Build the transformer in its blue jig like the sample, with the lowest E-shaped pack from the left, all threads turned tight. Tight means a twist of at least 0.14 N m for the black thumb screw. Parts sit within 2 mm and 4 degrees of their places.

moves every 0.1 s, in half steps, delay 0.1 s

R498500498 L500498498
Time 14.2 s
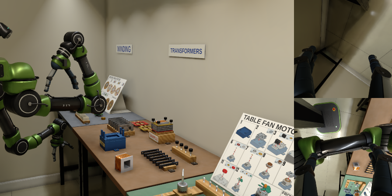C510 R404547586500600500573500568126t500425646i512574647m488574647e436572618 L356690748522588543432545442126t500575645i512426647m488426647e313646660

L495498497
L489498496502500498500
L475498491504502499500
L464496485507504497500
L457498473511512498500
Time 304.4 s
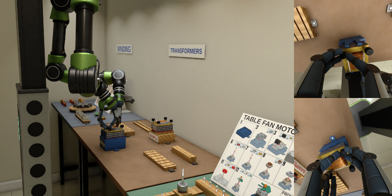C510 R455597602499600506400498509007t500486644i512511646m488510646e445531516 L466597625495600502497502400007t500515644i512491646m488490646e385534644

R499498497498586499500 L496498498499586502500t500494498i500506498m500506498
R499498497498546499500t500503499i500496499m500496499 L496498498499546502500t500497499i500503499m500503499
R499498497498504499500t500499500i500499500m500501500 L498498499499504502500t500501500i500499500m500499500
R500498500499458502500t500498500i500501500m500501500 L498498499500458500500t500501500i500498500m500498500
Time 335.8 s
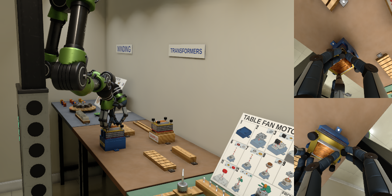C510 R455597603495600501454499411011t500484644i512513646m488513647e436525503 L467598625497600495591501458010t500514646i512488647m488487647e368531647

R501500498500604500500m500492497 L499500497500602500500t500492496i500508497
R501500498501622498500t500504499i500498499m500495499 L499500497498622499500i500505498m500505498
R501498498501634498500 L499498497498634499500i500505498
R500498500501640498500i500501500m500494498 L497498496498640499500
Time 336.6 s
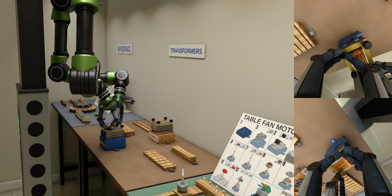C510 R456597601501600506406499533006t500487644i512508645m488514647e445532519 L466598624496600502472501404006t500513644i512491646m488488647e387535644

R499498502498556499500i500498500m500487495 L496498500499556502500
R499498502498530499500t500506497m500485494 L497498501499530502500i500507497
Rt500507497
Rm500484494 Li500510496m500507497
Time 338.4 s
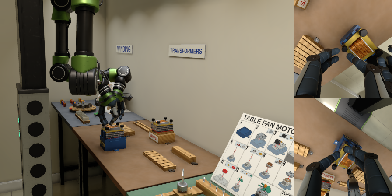C510 R457591600501600508413497548013t500485644i512512645m488519648e444531519 L465591627499600504456503410017t500517645i512483647m488483647e388535644

R527480477547580518500t500498501i500504501 L461480517516580452500
R524484487552600521500t500498501 L459484507520600445500
R524486496550616524500 L462486501523616447500
R524486501546622524500 L462486500525624452500
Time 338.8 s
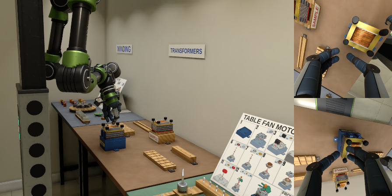C510 R462588596500594534443472578016t500483645i512516646m488517647e438528508 L459588630529596506425526439017t500517645i512483647m488484647e373532645

R525488503540628528500 L467486500526628459500
R524488505533628529500m500499500 L470488499527630466500
R522492509525630532500 L470492497530630475500
R522496510517630533500 L472498493536630482500
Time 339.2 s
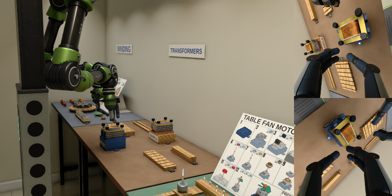C510 R466586597517586548512449585016t500483646i512516646m488517647e429525505 L455586630550586490414551507017t500517645i512483647m488484647e359527650

R521500517509630536500 L474502490538630490500
R521506521502630541500 L478506485542630496500
R522508524494628546500 L481508484546630502500
R524508525487626549500 L482510482549628508500
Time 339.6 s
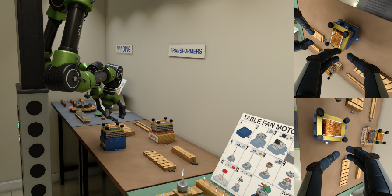C510 R470586600531589534576455548016t500483646i512516646m488517647e427528511 L450586627541587473449546572017t500517645i512483647m488484647e355525656

R524510525481622553500 L483510481555622515500
R521510526476614555500 L484510477557612521500
R517512530474586550500 L491510469553586523500
R508514535475554543500 L498514463545554522500
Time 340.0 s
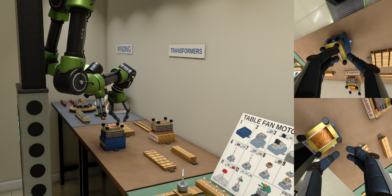C510 R473588604517598506598484488016t500483646i512516646m488516647e431532526 L447588624516597482508517598017t500517645i512483647m488484647e362527663

R499518535482514529500 L504518460530514517500
R491520533490484517500 L509520462517486510500
R491518524497474507500 L507518472508474506500
R491514514499476502500 L503514484504476502500
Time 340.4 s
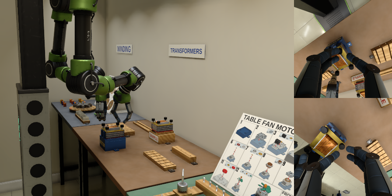C510 R473591609500600495598499480016t500483646i512516646m488516647e439535538 L448591619506600498517501599017t500517645i512483647m488484647e376531660

R495508506500486500500
hold
L499500497
hold
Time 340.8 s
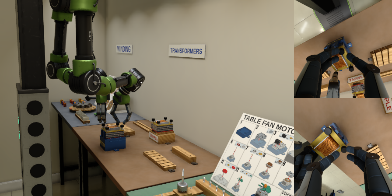C510 R472593611500600495599499488016t500483646i512516646m488516647e441535541 L448593617505600499508500600017t500517645i512483647m488484647e379532658

hold
hold
hold
L499500497
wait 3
R498502499 L498504499
R498506499 L497510496
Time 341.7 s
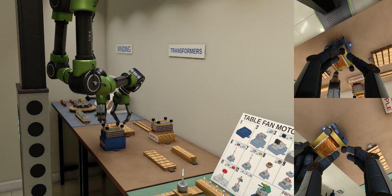C510 R472593611500600495599499489016t500483646i512516646m488516647e441535541 L448593617505600499508501600017t500517645i512483647m488484647e380532657

R498512499 L497516496
R498516499 L498518499
R499516497 L498516499
R499514497t500504500i500497500m500495500 L498512499t500496500i500504500m500504500
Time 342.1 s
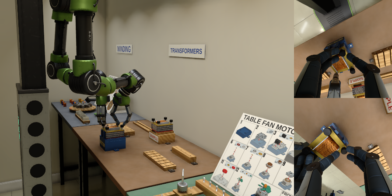C510 R472595611500600495599499489016t500483646i512516646m488516647e441535541 L448595617505600499508501600017t500517645i512483647m488484647e380533657

R498510499t500505500i500496500m500494500 L498508499t500495500i500505500m500505500
R498506499500504500500t500505500i500496500m500494500 L498506499500502500500t500495500i500505500m500505500
R498502499500516500500t500501500i500500501m500499500 L500504500499516502500t500501500i500505500m500506500
R498502499500534500500t500504498i500497499m500496498 L500502500499536502500t500498499i500501499m500501499
